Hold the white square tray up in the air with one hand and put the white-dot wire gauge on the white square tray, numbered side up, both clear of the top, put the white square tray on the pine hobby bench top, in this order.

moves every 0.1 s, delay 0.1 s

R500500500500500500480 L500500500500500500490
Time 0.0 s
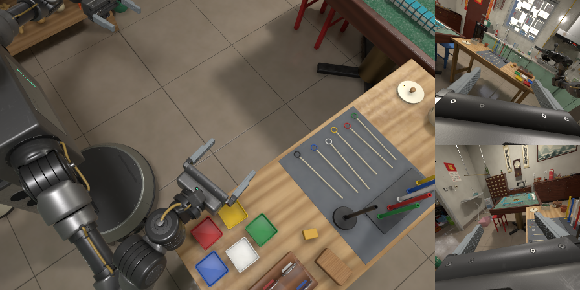C569 R510668310565507575576499435110e447713228 L431688430582507443446476419110e334725492

R500506496499501501500 L504502495502501501500
R501516489497501504500 L509506487504502502500
R502530479493502507500 L518512475507505504500
R503543470490503511500e480503488 L526517464510507506500
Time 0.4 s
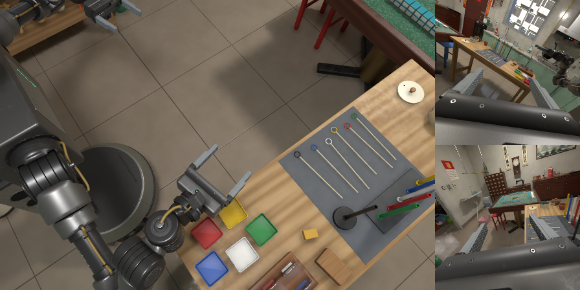C569 R510671308566510575575499434090e447714228 L433689428581510442445478419100e337724491

R503551465489505513500e470498481 L532520458512508507500
R502554463488505514500e464491476 L533521455513508508500
R501554462488505513500e463487477 L532522455513508508500
R501554462487505513500e466484479 L532522456513508508500
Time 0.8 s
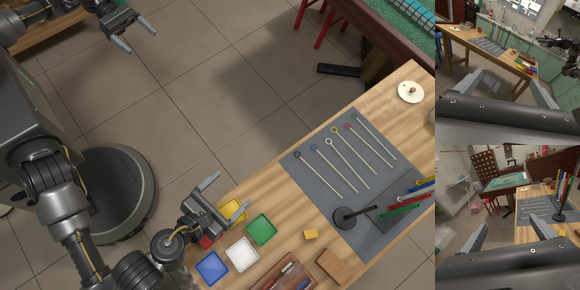C569 R511690295566531568571502430090e437714222 L444696412573526437439485423100e356720487

R502554461488505513500e475488486 L531522457513508507500
R502553462488505514500e484492491 L531521457513508507500
R502554462488505514500 L532521457513508508500
R501554462487505514500 L532521457513508508500
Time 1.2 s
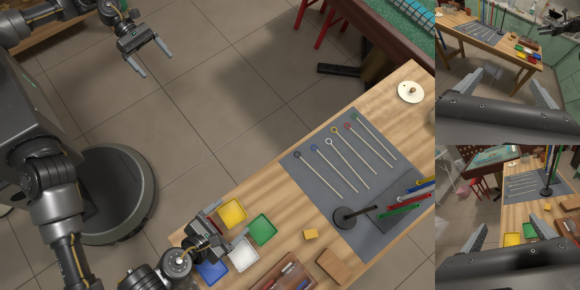C569 R511710280563552558566503425090e426710216 L456705395563543435431492428100e377712478

R501553461488505513500 L532521458513507507500
R500553461488505513500 L531521457513507507500
R500553461488505513500 L531521457513508507500e540465457
R500552461487504513500 L531521458513508508500e536460455
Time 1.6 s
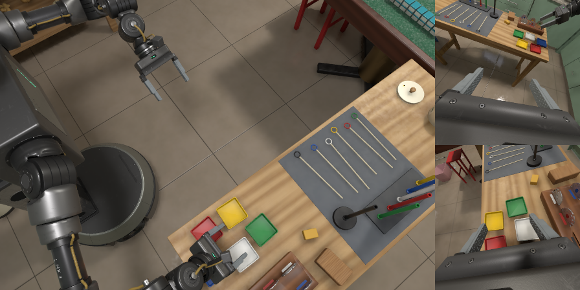C569 R512730266555570545561502421090e424709215 L468713379551559438425496434100e395702463

R499546465489504512500 L532520459513508507500
R499537472491503510500 L532520459513507507500
R500523483494503506500 L528518463511507506500
R500511492 L522514470509505505500
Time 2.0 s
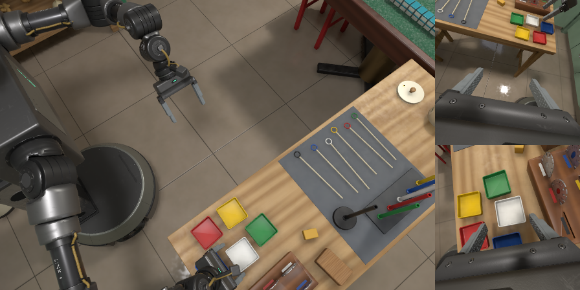C569 R512748253545583532557500418090e425705214 L481722361537575445418500443100e411685438

L514508482506503503500
hold
L502500499
hold
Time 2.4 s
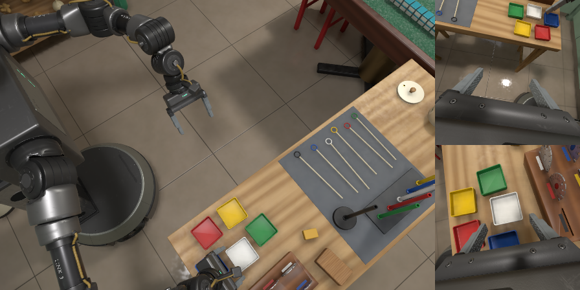C569 R511748252545584531557500418090e425705214 L484724356533579449416500446100e413680428

R500499500
R501501500500500501500
R503506503499500502500
R506512506497499504500
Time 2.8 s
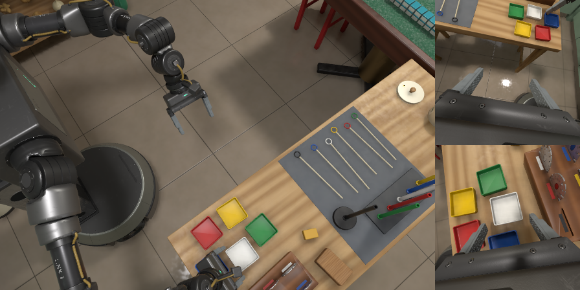C569 R512749253545584531557500418090e425705214 L484724356534579449416500446100e413680428

R508518507497499504500
R508521506497500504500
R504520503
R501517501
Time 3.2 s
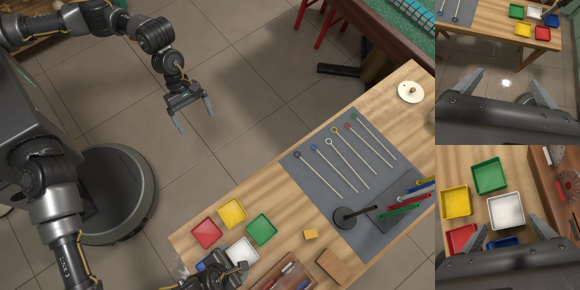C569 R515755255540587528557500418090e430703216 L485724356534579448416500445100e413680428

R499513500
R500509500
R500504500
R500502500
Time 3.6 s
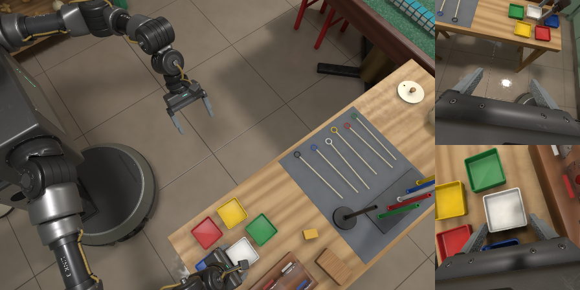C569 R515760255540588527557500418090e430704216 L484724356534579448416500445100e413680428

hold
R499500500500500500482
hold
hold
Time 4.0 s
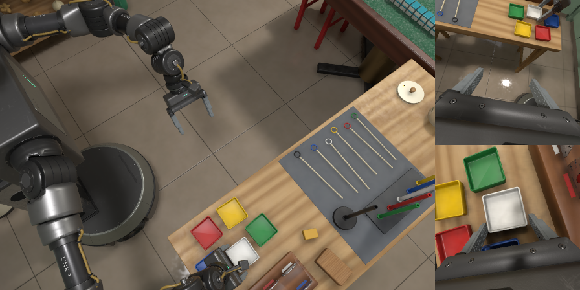C569 R515760255540587527557500418081e430704216 L484724356534579448416500445100e413680428

R500499501
hold
hold
R500500500500500500490
hold
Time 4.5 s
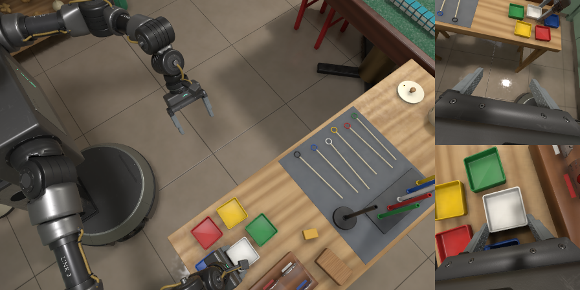C569 R515760255540588527557500418079e430704216 L484724356534579448416500445100e413680428

hold
hold
hold
R500492500
R499482501500499500500
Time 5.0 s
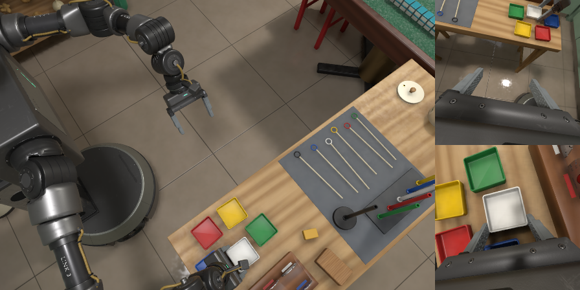C569 R515760255540588527557500418079e430704216 L484724356534579448416500445100e413680428

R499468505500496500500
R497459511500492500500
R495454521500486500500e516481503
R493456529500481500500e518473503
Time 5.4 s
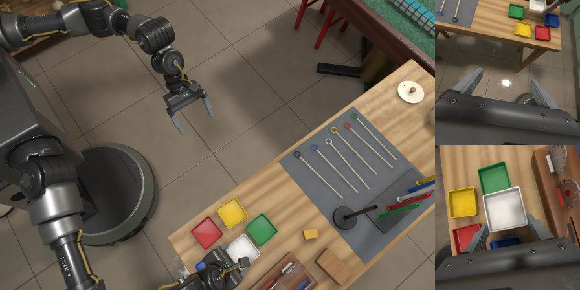C569 R514748257538587530562500421079e432701216 L484724356534579448416500445100e413680428

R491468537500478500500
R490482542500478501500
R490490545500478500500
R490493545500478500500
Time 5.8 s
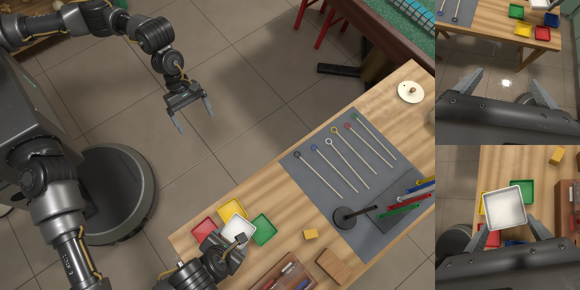C569 R511738271529588539581500441079e439694218 L484724356534579448416500445100e413680428

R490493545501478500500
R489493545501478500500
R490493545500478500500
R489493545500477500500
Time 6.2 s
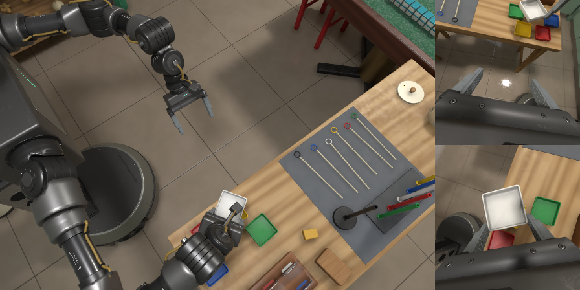C569 R507735288517587545594500466079e447689222 L484724356534579448416500445100e413680428

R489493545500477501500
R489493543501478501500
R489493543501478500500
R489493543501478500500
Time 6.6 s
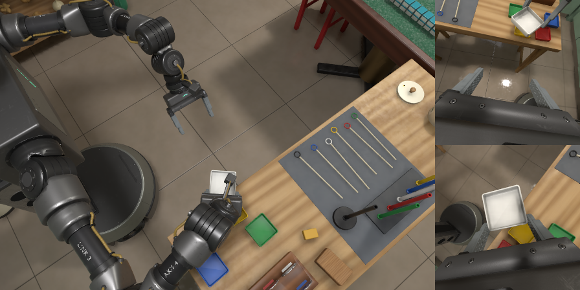C569 R503733304502588548600500495079e457682229 L484724356534579448416500445100e413680428

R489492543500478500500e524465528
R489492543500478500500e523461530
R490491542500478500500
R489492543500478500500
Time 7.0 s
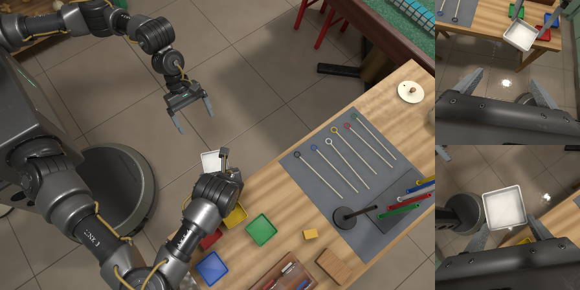C569 R500730321489588547597500523079e466671239 L485724356534579448416500445100e413680428

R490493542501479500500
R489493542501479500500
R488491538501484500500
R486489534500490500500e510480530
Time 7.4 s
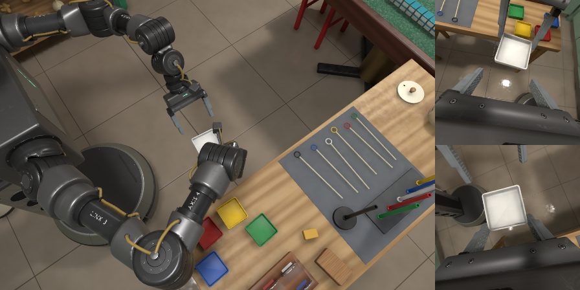C569 R495727338475588541586500551079e476657257 L484724356534579448416500446100e413680428

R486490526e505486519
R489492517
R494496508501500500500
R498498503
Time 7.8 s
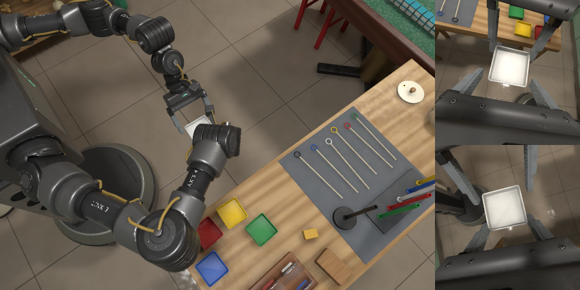C569 R491724345474588540584500554079e478653262 L484724356534579448416500445100e413680428

hold
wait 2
L499500500500500500472
hold
hold
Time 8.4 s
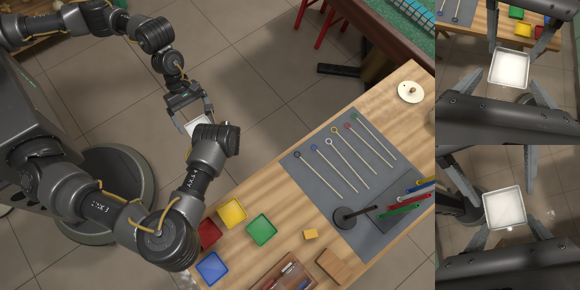C569 R491724346474587541584500554079e478654262 L484724356534579448416500445100e413680428

hold
hold
hold
hold
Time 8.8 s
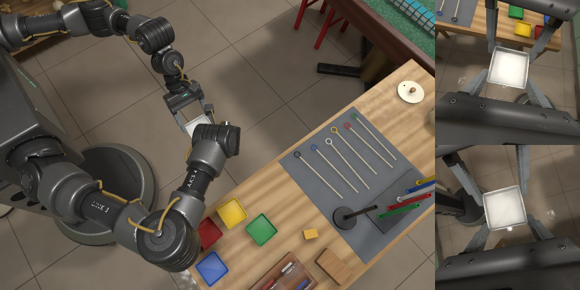C569 R491724346474587541584500554079e478654262 L484724356534579448416500446080e413681428

hold
R499500500500500500510 L500499501500500500490
R499500500500500500509
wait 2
R503499495
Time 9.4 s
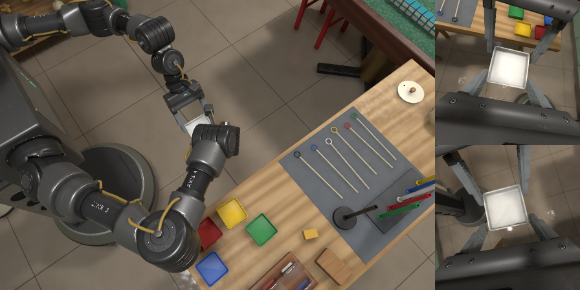C569 R491724346474587541584500554089e478654262 L484724357534579448416500446079e413680428

R509499486
R516500476500503500500
R521501471500509500500
R521502471500515500477
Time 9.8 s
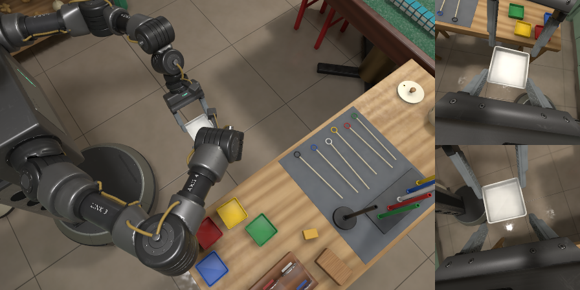C569 R494724341474587541585500553088e477654259 L484724357534579448416500446079e413680428

R518502476500519500500
R515502481500521500500
R514502483500522499500
R514503483500522499500
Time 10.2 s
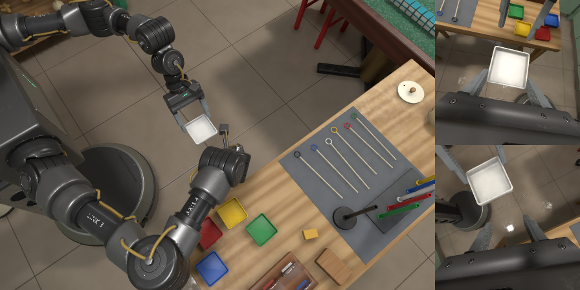C569 R501725332484587546594500533065e472659250 L484724356534579448416500446079e413680428

R514503482500522499500 L500500500
R514503482500522500500
R515502482500522500500
R514502483500522500500
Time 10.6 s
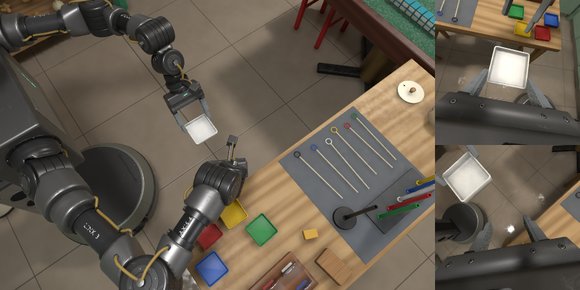C569 R507726325498587549600499505065e468664242 L484724356534579448416500446079e413680428

R514502482499522499500
R514503481499522499500
R515502481500521499500
R514503481500521500500
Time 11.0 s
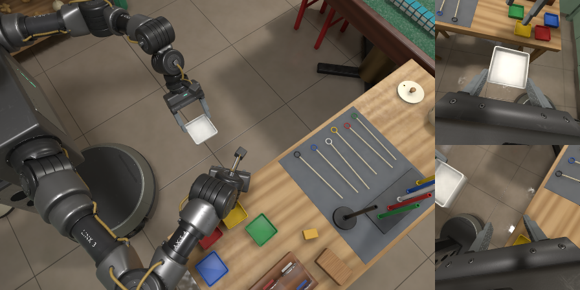C569 R512727318513587547597499476065e465669237 L484724356534579448416500446079e413680428

R514502481500522500500
R514502481500522499500
R514502481500522499500
R514502480500522499500
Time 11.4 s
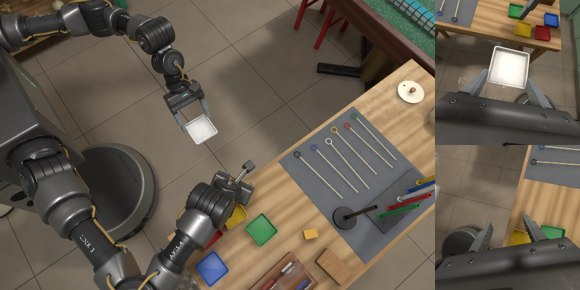C569 R517728311525587542587499450065e462673234 L484724356534579448416500446079e413680428

R514503480500522500500
R514502480500522499500
R514503480500522499500
R513502479500522499500
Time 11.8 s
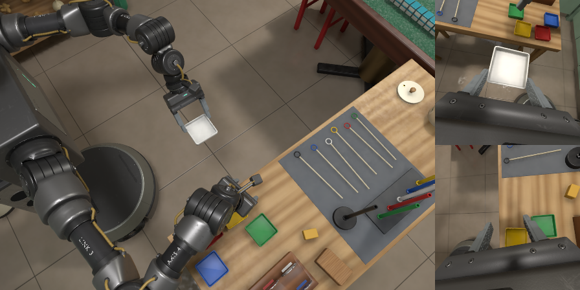C569 R523729303537587534569499428065e461676232 L484724356534579448416500446079e413680428

R513503479500522500500
R513502479500522500500
R513502480499521500500
R513502479499522499500e504498503
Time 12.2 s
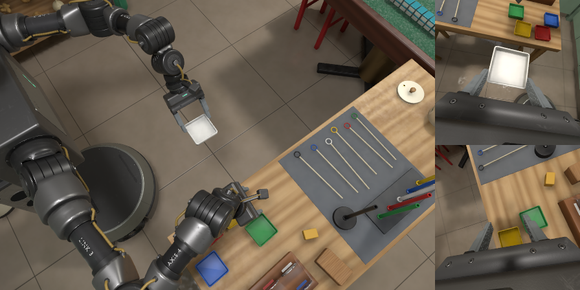C569 R528730295545586522546499411065e461676232 L484724356534579448416500446079e413680428

R512502479499522499500
R512502479500522499500
R512502480500521500500
R512502479500522500500
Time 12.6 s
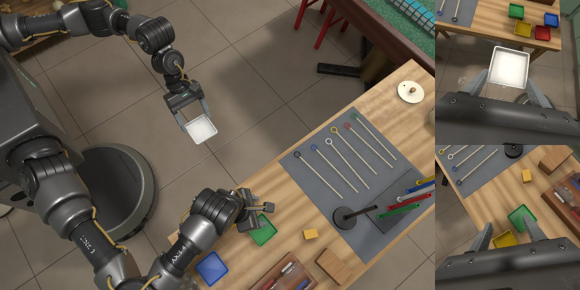C569 R532731287550586508519498402065e462675234 L484724356534579448416500446079e413680428

R512502479500522500500
R511502479500522499500e507485510
R511503480500521499500e507479512
R511502480500521499500e507475514
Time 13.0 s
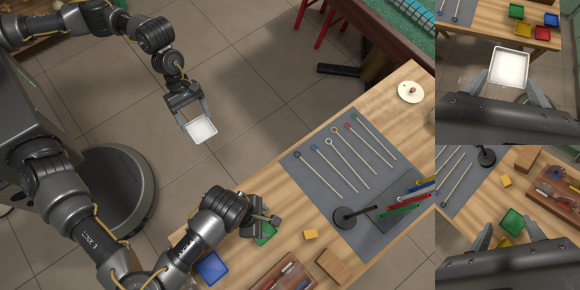C569 R537732279550586494491499400065e465671237 L484724356534579448416500446079e413680428

R511501479500522499500e508473517
R511503478500522500500e509475519
R513505475500522500500e510477521
R515508472500522500500e511485521
